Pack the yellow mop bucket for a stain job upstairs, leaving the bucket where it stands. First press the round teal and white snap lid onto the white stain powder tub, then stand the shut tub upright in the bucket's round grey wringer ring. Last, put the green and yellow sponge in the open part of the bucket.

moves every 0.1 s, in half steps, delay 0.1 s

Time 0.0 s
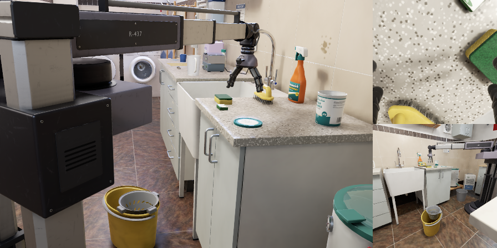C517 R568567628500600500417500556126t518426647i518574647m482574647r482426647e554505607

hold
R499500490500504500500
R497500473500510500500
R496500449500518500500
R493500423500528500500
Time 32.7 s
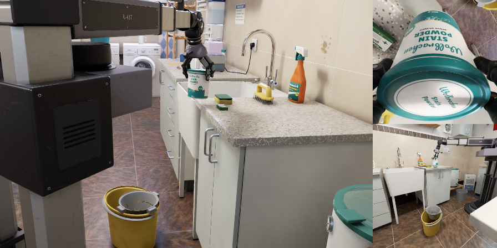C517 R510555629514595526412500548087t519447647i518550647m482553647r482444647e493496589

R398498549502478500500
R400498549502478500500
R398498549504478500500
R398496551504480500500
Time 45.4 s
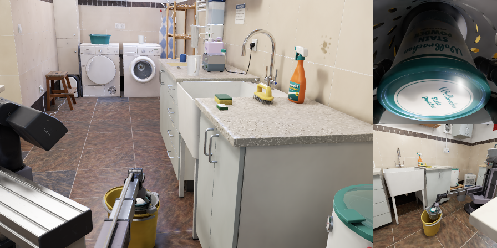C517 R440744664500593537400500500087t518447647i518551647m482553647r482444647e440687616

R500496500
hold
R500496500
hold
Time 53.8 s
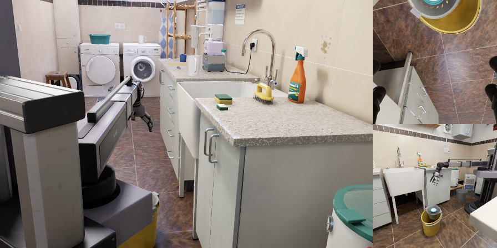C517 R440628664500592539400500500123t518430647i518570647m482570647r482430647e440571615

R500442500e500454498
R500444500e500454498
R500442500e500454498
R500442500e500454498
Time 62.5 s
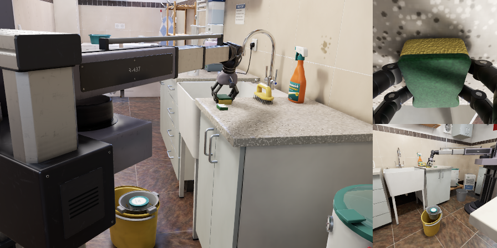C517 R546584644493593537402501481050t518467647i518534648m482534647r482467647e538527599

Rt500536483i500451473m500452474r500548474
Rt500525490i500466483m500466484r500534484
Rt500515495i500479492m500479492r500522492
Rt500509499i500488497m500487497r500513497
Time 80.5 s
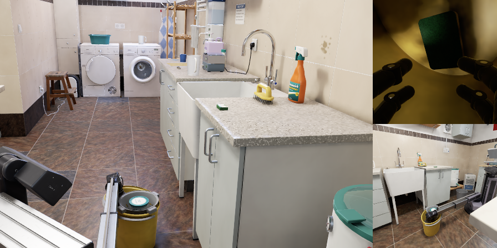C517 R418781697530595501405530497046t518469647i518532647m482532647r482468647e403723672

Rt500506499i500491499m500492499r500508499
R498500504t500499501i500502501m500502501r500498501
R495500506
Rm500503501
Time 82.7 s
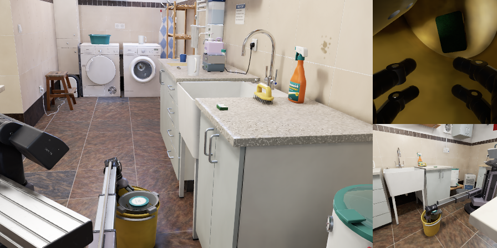C517 R417756698532595501405532498040t518472647i518528646m482528647r482472646e402699673

R500442500e500454502
R500442500e498454502
R502442500e498454502
R500442500e498454502
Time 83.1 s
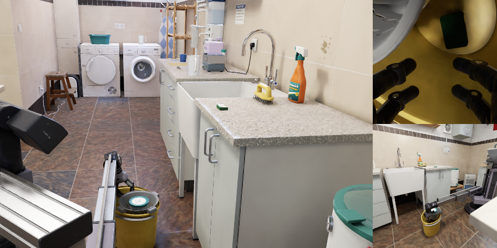C517 R417745698532595501405532498040t518472647i518528646m482528647r482472646e402686673

R500442500e498454502
R500444500e498454502
R500442500e498454502
R500444500e498454502
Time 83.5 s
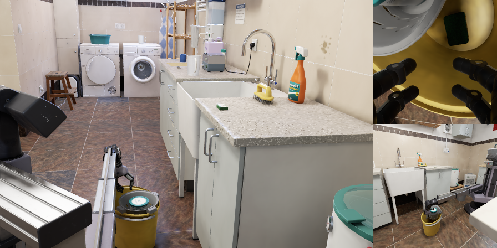C517 R417735698532595501405532498040t518472647i518528646m482528647r482472646e402676673

R500442500e498454502
R502442500e500454502
R500442500e498454502
R500442500e498454502
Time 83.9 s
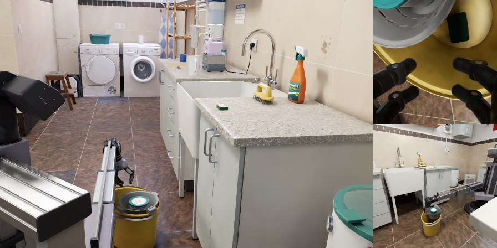C517 R417726698532595501405532498040t518472647i518528646m482528647r482472646e402669673

R500442500e498454502
R500442500e500454502
R500448500e502454502
R500456500e506454503
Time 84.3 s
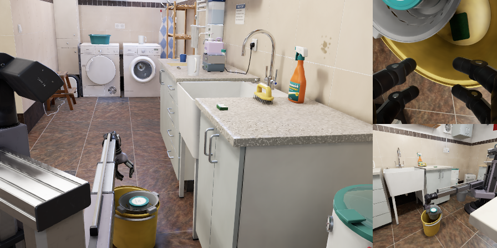C517 R417715698531595501405531498040t518472647i518528646m482528647r482472646e402656673

R500468500e504466502
R500480500e502480502
hold
hold
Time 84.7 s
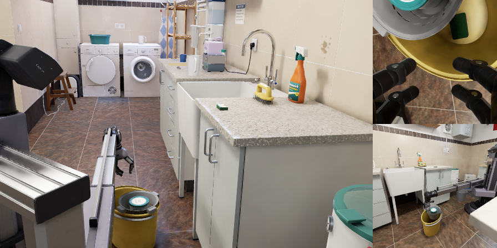C517 R417710698530595501405530497040t518472647i518528646m482528647r482472646e403651673

hold
Rt500495500i500505500m500505500r500495500
Rt500490500i500511500m500511500r500489500
Rt500485500i500515500m500515500r500485500
Rt500483500i500517500m500517500r500483500
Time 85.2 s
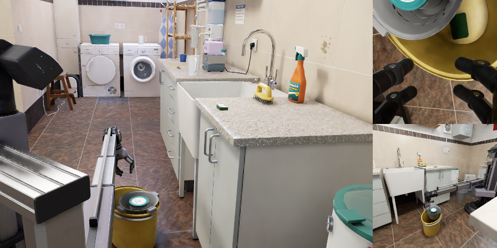C517 R417710698530595501405530497054t518465647i518535647m482535647r482465646e403651673

Rt500483500i500518500m500518500r500482500
Rt500483500i500518500m500518500r500482500
Rt500484500i500518500m500518500r500482500
Rt500485500i500518499m500518499r500482500
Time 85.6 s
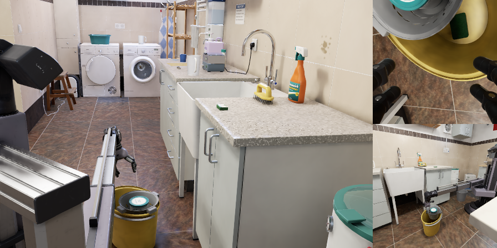C517 R417710698530595501405530497093t518445647i518554647m482554647r482446647e403651673

Rt500489500i500514499m500514499r500486500
Rt500491500
Ri500503500
Rt500498499
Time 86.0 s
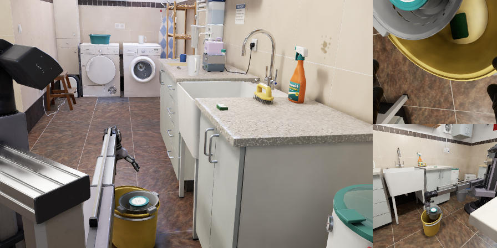C517 R417710698530595501405530497126t518426647i518574646m482574646r482426647e403651673

hold
hold
hold
hold
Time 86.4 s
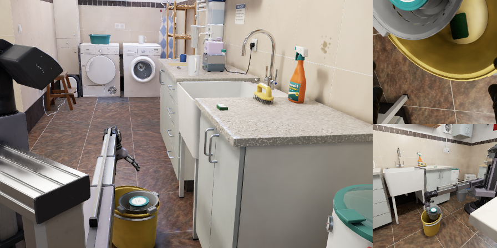C517 R417710698530595501405530497126t518426646i518574646m482574646r482426647e403651673

hold
hold
hold
hold
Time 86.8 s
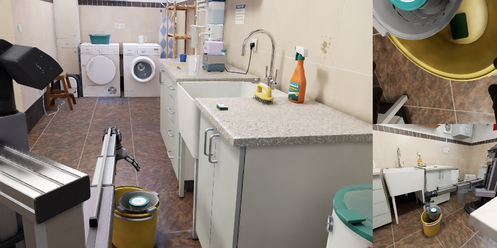C517 R417710698530595501405530497126t518426646i518574646m482574646r482426647e403651673

hold
hold
hold
hold
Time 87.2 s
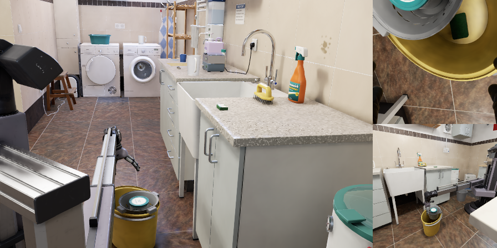C517 R417710698530595501405530497126t518426646i518574646m482574646r482426647e403651673

done
